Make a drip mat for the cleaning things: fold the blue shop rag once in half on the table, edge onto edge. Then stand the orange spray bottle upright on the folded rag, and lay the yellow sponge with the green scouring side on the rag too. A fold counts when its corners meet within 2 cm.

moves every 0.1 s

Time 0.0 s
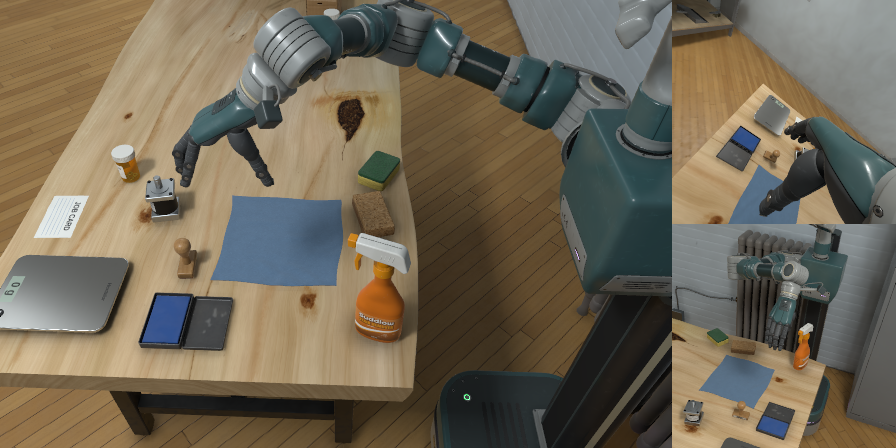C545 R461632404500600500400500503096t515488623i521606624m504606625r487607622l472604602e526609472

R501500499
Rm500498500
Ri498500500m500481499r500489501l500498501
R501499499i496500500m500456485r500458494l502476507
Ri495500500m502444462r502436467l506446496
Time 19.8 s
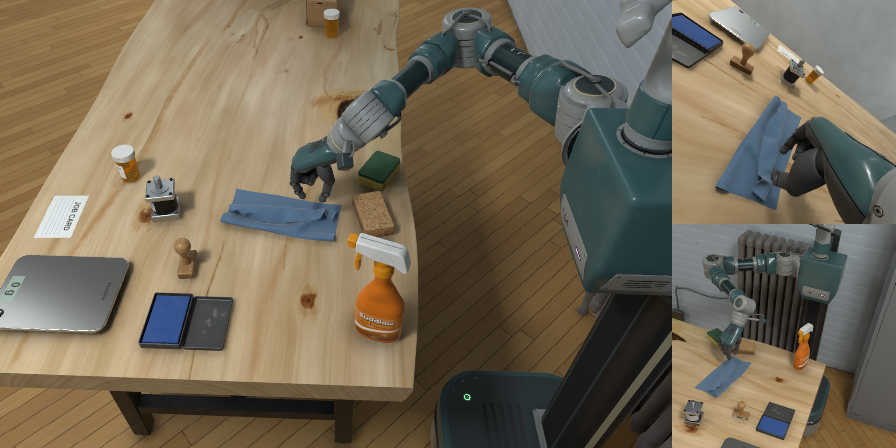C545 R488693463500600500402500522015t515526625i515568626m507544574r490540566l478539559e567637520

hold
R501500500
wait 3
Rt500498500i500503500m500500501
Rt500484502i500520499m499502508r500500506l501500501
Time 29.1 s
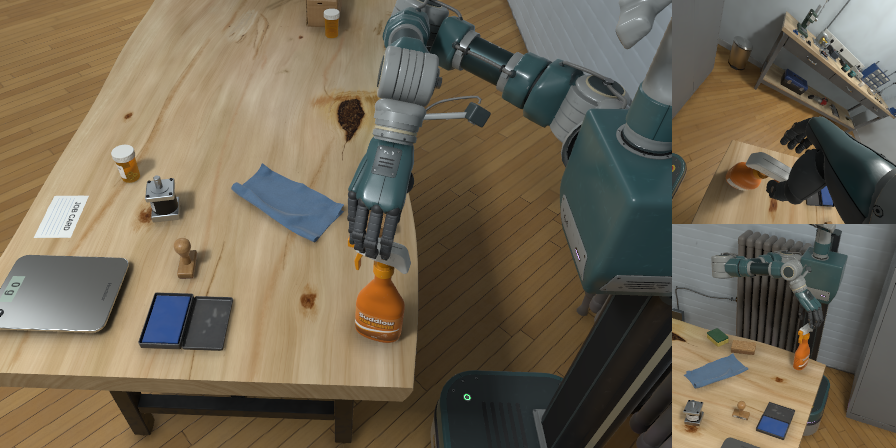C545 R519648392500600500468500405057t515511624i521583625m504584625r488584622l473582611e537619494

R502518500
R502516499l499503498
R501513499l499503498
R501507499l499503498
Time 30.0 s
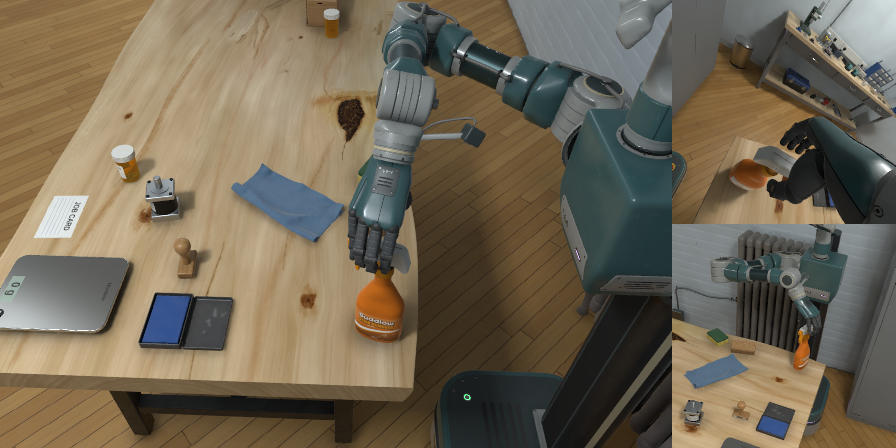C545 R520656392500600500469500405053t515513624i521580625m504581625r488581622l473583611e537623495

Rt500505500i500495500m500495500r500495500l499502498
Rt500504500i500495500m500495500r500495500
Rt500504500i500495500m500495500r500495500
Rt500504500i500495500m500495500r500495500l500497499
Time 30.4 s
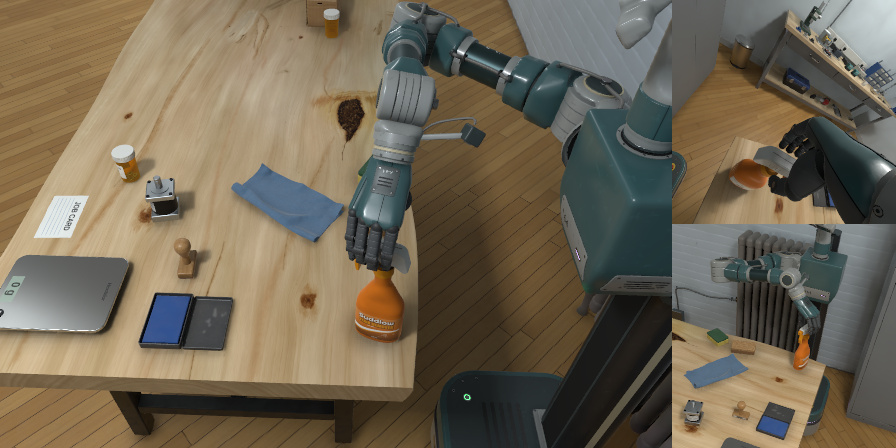C545 R520656392500600500469500405041t515518624i521574625m504575625r488575622l472585609e537623495

Rt500504500i500495500m500495500r500495500l500494500
Rt500504500i500495500m500495500r500495500l500494500
Rt500504500i500495500m500495500r500495500l500494500
Rt500504500i500495500m500495500r500495500l500494500
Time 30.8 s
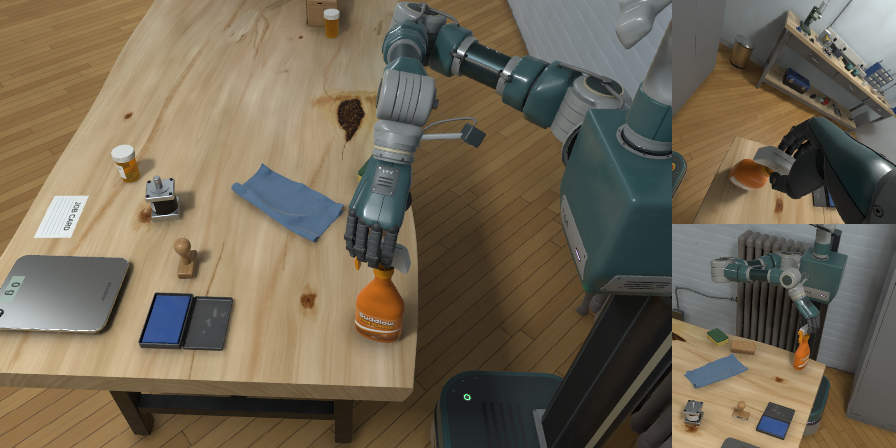C545 R520656392500600500469500405031t515523624i521568625m504569625r488569622l472578609e537623495

Rt500504500i500495500m500495500r500495500l500494500
Rt500504500i500495500m500495500r500495500l500494500
Rt500504500i500494500m500495500r500495500l500494500
Rt500504500i500496500m500495500r500495500l500495500
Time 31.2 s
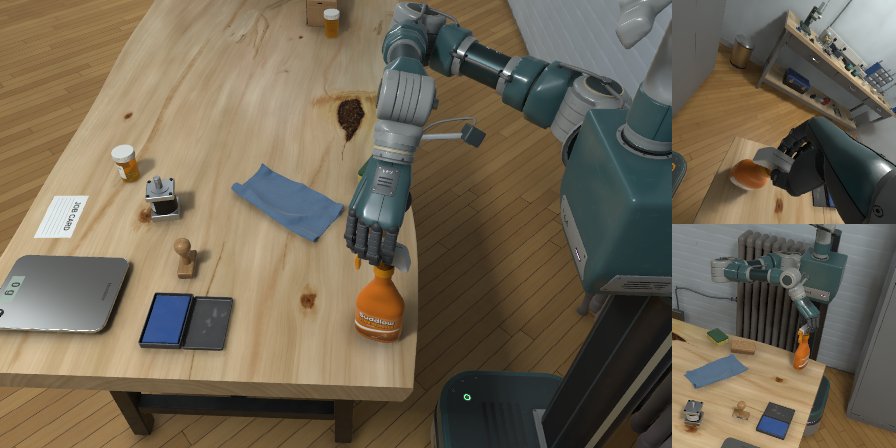C545 R520656392500600500469500405022t515526625i521563626m504563625r488563622l472570609e537623495

Rt500508498i500496498m500499499r500494500l500493500
Rt502526491i500488495m500495497r500496499l500491500
Rt505540481i499480491m500491495r500494498
R501499499t505543478i499476490m500489495r500492497
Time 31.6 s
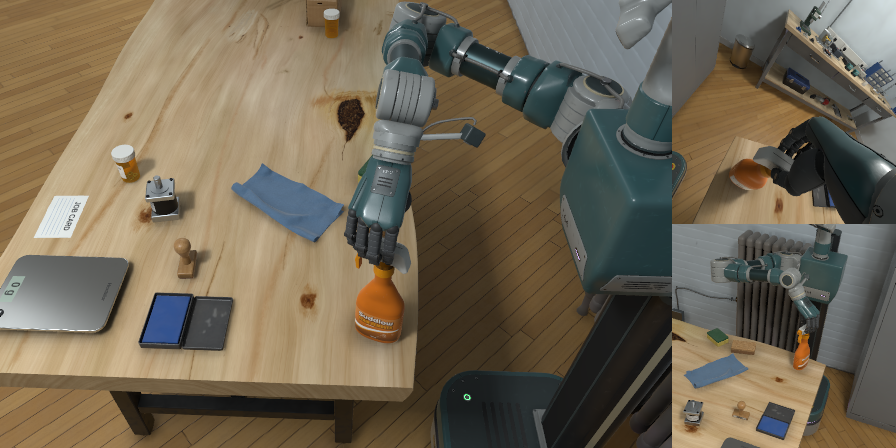C545 R520656392500600500469500405018t516529624i521562625m504562625r488561622l472561609e537623495

R501493499i499475489m500488495r501493497l501498500
R501486499i498474489r501493497
R501480498t502541479
R501478498i503472488r500497499l500499500
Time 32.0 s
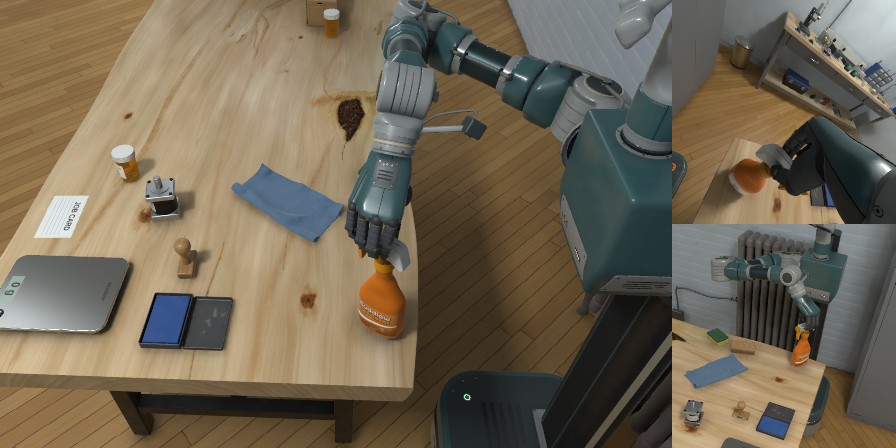C545 R520652392500600500469500405016t519531623i515564625m503561624r488556620l473559609e537621495

R501485499i505471487
Re502495502
Rt499540479i500471487
hold
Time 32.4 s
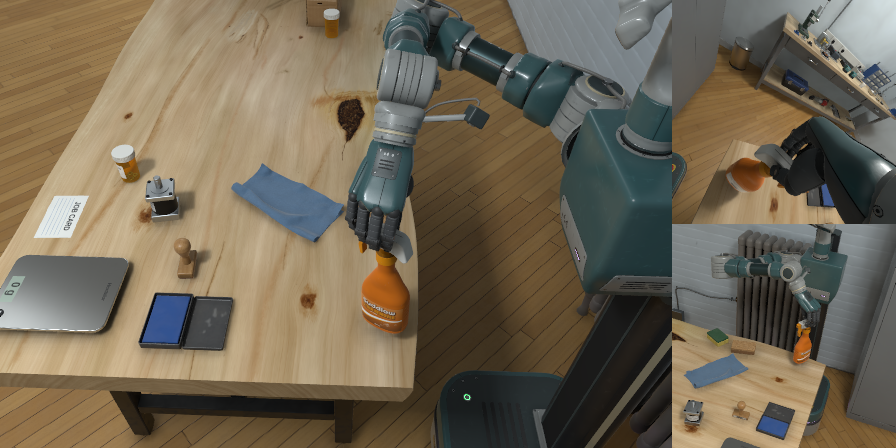C545 R520649393500600500469500405017t519531624i519564626m503561625r487558621l473558609e537619494

R500497500
R497494506500503500500
R492491514500507501500
R486490524500511501500t499540480r501495498
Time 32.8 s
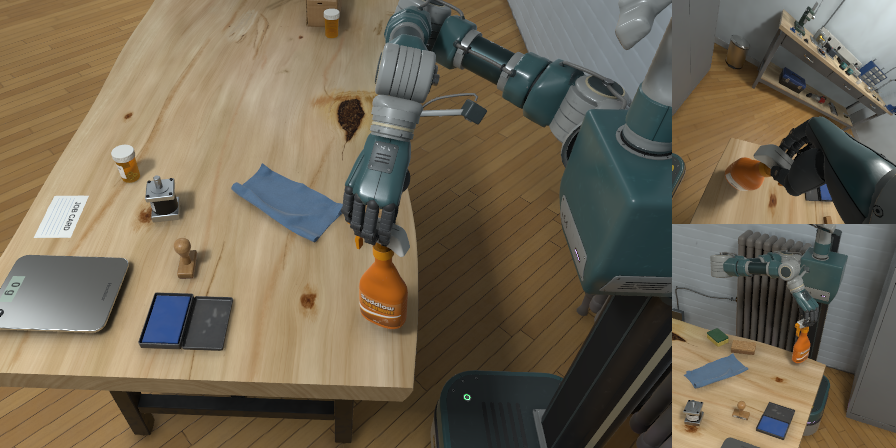C545 R518647396500600500464500407017t517530624i521564626m503561625r487559622l473558609e539618497

R481490532501514501500
R477493540501516501500
R474496544501516501500
R473498547500517501500e526504523
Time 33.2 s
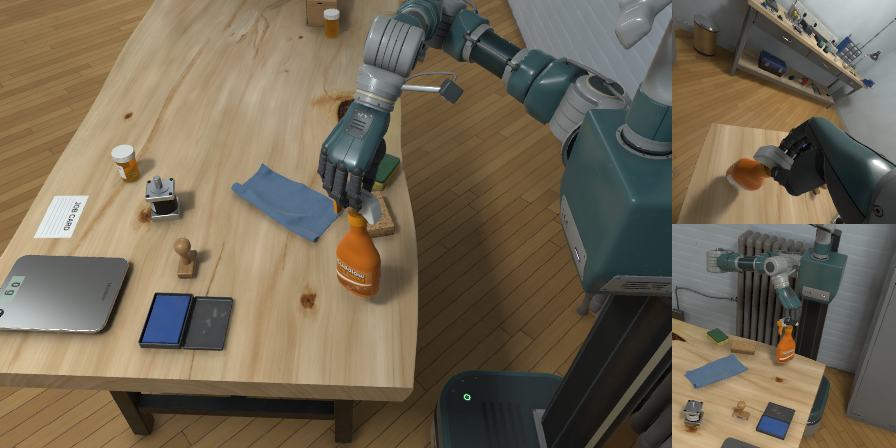C545 R508645412499600501445500417017t516530624i521563626m503561625r488559622l473558609e548619506

R472498547500517501500e525504521
R473497547501517502500e523504518
R473498546501516501500e520503514
R472498546501516501500
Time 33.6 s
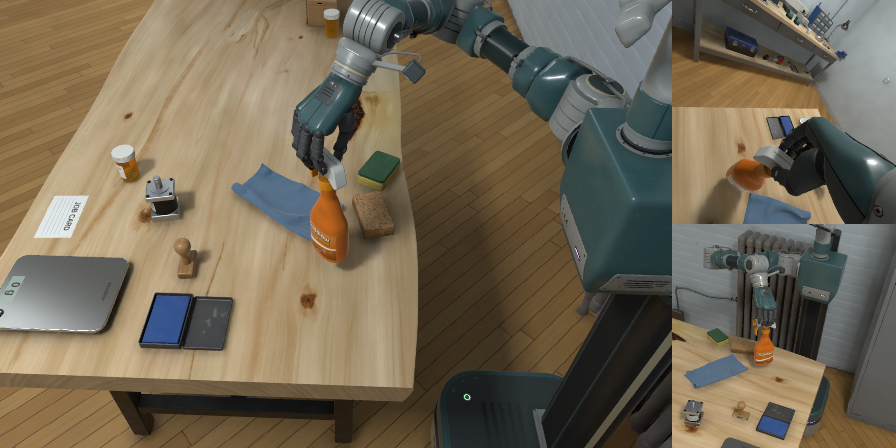C545 R496645432498600501426499433017t516530624i521563626m503561625r488560622l473558609e557621514

R472498547501517502500
R473498547501517502500t499541479i499473488
R473498547501517501500
R473498546501517501500l500498500
